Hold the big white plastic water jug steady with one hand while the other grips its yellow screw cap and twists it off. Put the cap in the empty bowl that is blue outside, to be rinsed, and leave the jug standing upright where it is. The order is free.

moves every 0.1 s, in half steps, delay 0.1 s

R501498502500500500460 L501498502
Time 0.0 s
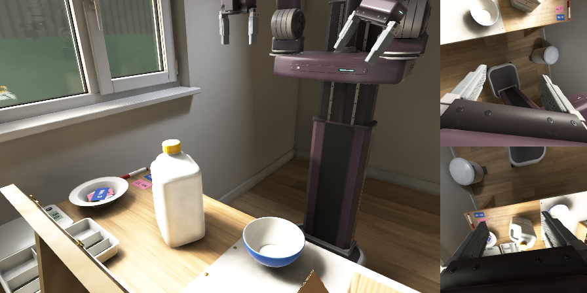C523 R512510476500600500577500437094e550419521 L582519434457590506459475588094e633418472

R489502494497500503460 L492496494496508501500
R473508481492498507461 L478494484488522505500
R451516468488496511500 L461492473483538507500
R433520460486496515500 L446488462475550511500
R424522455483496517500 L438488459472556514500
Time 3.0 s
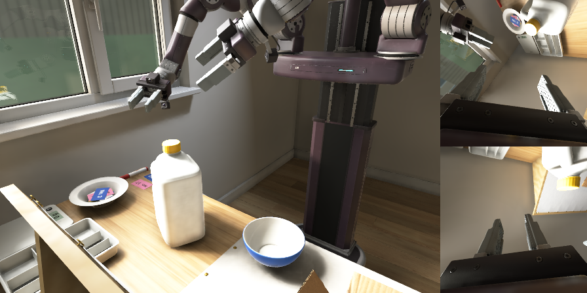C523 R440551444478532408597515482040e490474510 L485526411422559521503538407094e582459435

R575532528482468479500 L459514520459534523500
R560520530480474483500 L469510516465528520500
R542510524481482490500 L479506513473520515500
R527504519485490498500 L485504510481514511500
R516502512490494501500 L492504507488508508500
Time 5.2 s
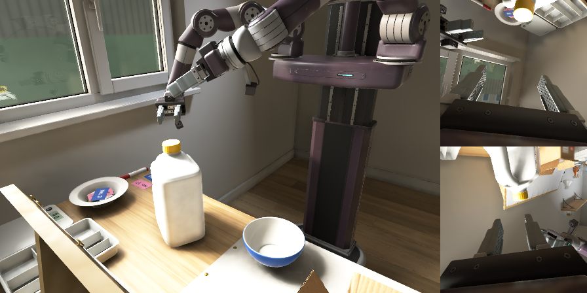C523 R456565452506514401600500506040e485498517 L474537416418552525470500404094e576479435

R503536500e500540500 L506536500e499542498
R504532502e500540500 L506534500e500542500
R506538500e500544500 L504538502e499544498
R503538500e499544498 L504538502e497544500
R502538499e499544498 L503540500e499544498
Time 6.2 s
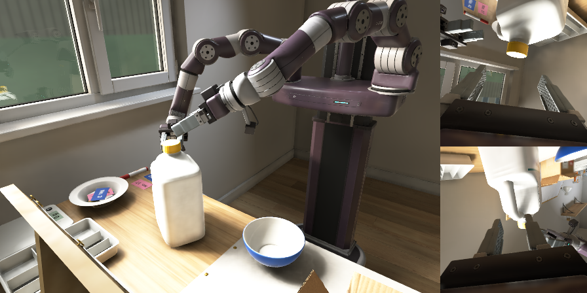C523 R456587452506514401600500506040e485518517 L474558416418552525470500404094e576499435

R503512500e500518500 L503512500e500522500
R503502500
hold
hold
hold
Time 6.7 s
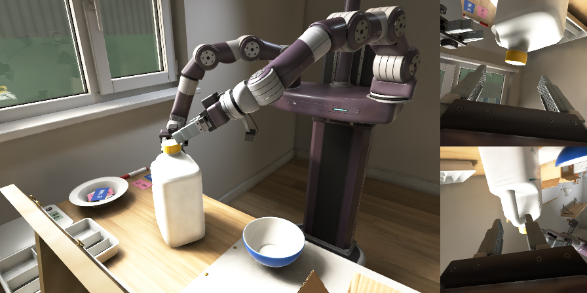C523 R456590452506514401600500506040e485522517 L474562416418552525470500404094e576504435

R503498497 L503500500
R502500485 L496506501
R502500469 L486514502500500500474
R503502455 L477524504500502500500
R502504445 L471528507
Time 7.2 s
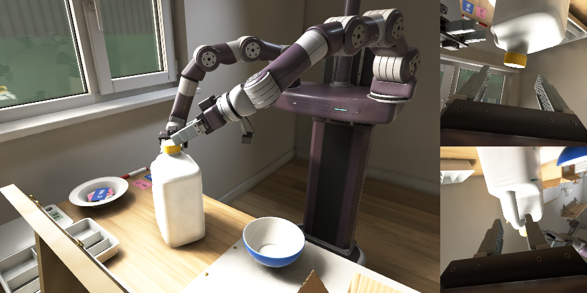C523 R456591447506514401600500506040e485523515 L472565416418552526470500405069e574506435

R504506441 L468528509500504500500
R507506444 L470524511
R507504454 L474518510500502503500
R505502466 L481512509
R506502476 L488508508500500500500
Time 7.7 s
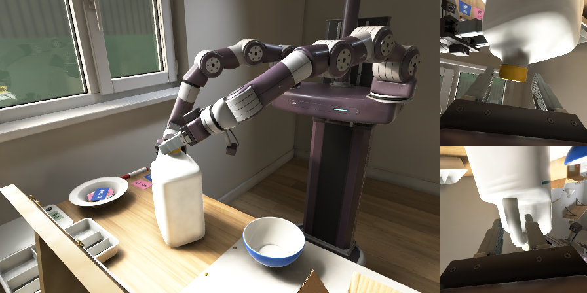C523 R457592432506514401600500507040e488527505 L463572418419552528467500406068e568519435

R505500485 L494504505
R503498492
hold
L504498502
R503498500500500500479 L504498502500500500468
hold
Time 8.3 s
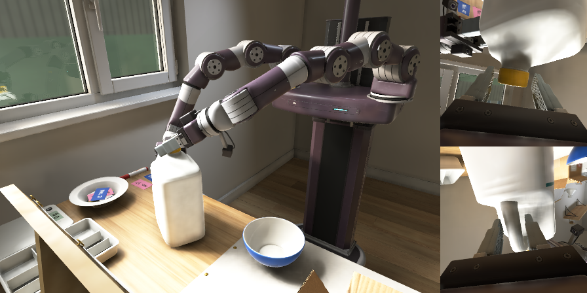C523 R457593429506514401600500506040e489528503 L461573419419552528467500406068e566523435

hold
hold
hold
hold
L503498497500492503500
L502498499500482503500
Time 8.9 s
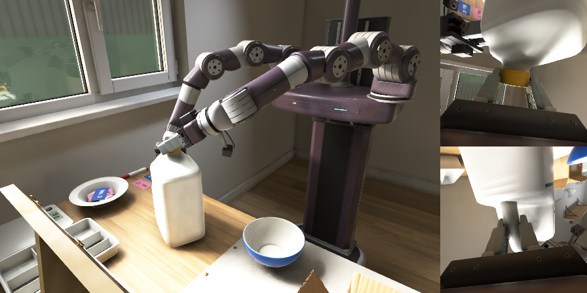C523 R457593429507514401600501507024e489529503 L461573419419551527468500405046e567522435

L499496496501472502500
L499496496501464502500
R505498503 L498496494501456502500
L496494493501448502500
L498494491501440504500
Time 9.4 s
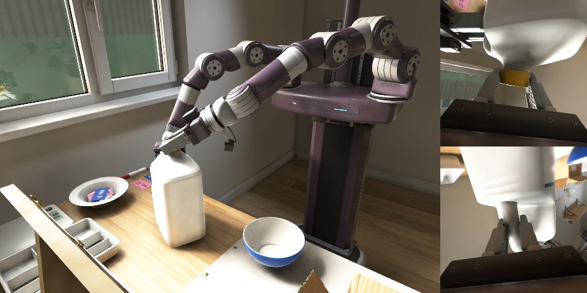C523 R457593429507513401600500507024e489529503 L461573418415552504495500400046e568515441

L498494491501436504500
R506498500 L498494491501434504500
L499494493501436504500
L501494492501436504500
L501494492501438504500e459542538
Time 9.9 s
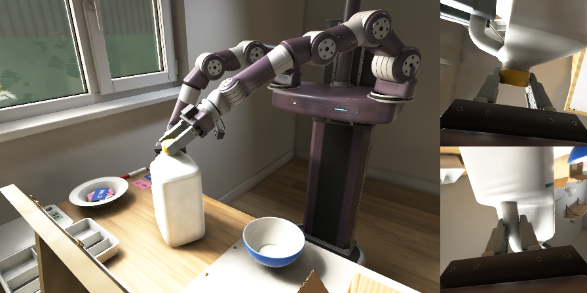C523 R457593429506513401600500506024e489529503 L462573416432553450558499419046e565515459

L500494494501446507500
L500494497501458507500
L502496499501474507500
L500496500501488507521
L498496501500496506500
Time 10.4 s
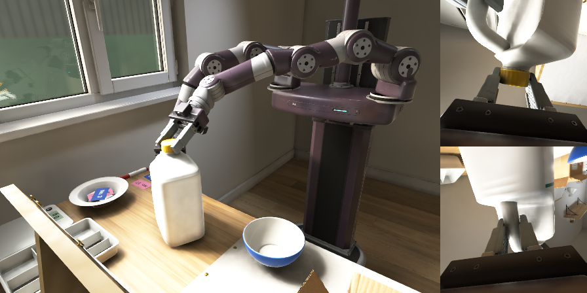C523 R457593429506513401600500506024e489529503 L463573415452553430582498442046e558524464

hold
hold
L502496499500504503500
R504498499 L500496500500522503500
L500496503500544500500
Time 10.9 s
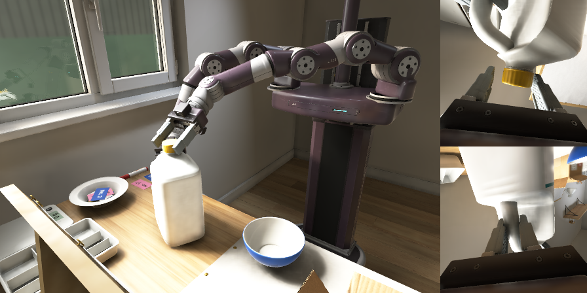C523 R457593429506513401600501506024e489529503 L462573415449551431580500440067e558525464

L502498506500562500500
L502498509500572500500
L504500510499576498500
L504500510499578498500
L504498510499578498500
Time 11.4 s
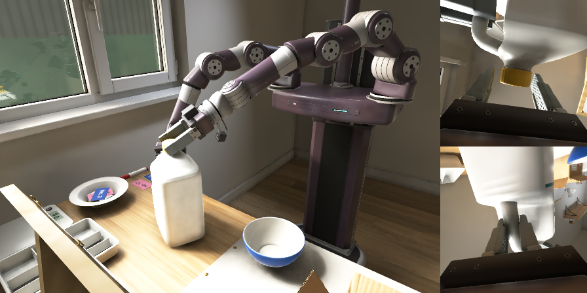C523 R457593429506513401600501506024e489529503 L460573417416551480523499403067e569515450

L505498509500578500500
L508500506500566500500
L511500504500552500500
R503498500502500499500 L510498502500532500500
L508500501500514500469
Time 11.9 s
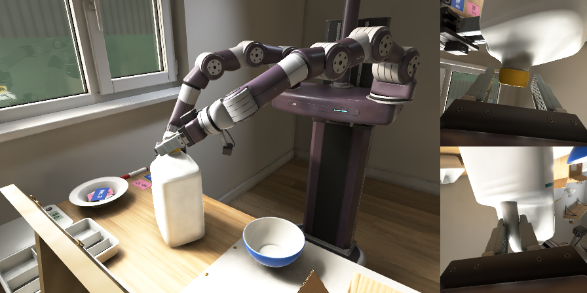C523 R457593429506513401600501506024e489529503 L461573419418551525471500404067e567521437

R504498499 L505498503500506500500
hold
hold
L502496499500496500500
L500496497498482501500
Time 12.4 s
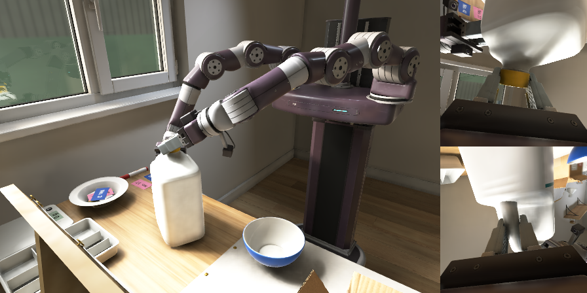C523 R457593429506513401600500506024e489529503 L461573419419552528468501405046e567524435

L497494497500466503500
L497492497500452503500
L498492494501442504500
L499492493501438504500e502480557
L499492493501436504500
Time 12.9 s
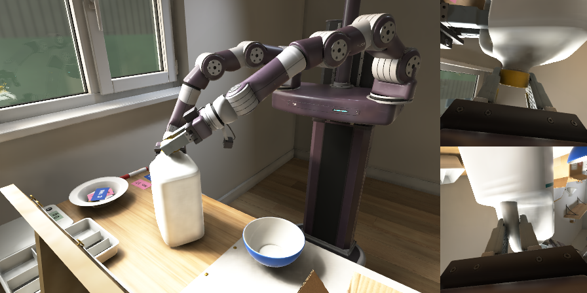C523 R457593429506513401600500506024e489529503 L461573418415552493508500400046e569514445

L499492493501438504500
L500492494501440504500
L501492492501438504500e470538545
L502492493502438506500
L502492496501448507500
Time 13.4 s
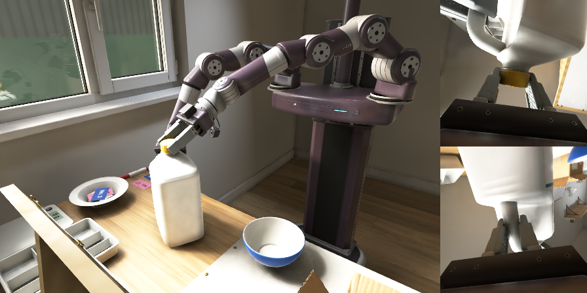C523 R457593429506513401600500506024e489529503 L462573416438553442568498426046e563519461

L500492497501458507500
L502494499501474507500
L500494500501488507500
hold
hold
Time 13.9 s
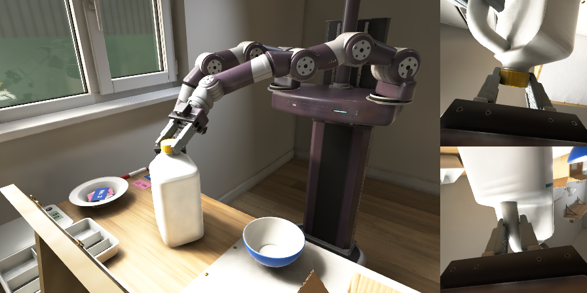C523 R457593429506513401600500506024e489529503 L463573415453553429582498443046e558526464

L498494501500500506521
hold
hold
hold
L502496499501504502500
